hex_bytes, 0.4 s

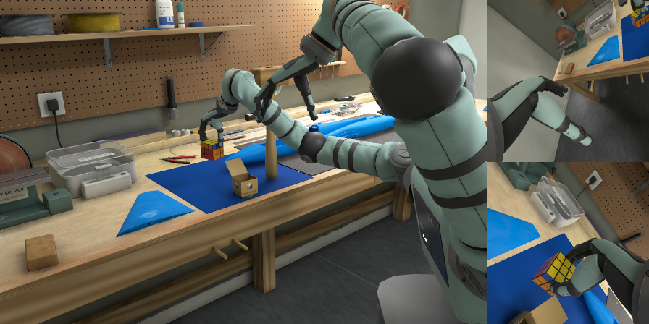R -105 338 1188, -2 100 0, -78 -1 62, 44, tips 13 10 104, 18 66 105, 3 67 105. L 75 172 766, 0 100 0, 99 0 -14, 81, tips 13 10 103, 18 -89 104, 3 -90 105. Camera 1422, -1 32 95, 100 4 0

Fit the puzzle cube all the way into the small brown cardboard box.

6554B38297EC801B75A478008008008008008008008008007FC8027FF800800800000800800800800800800800800800
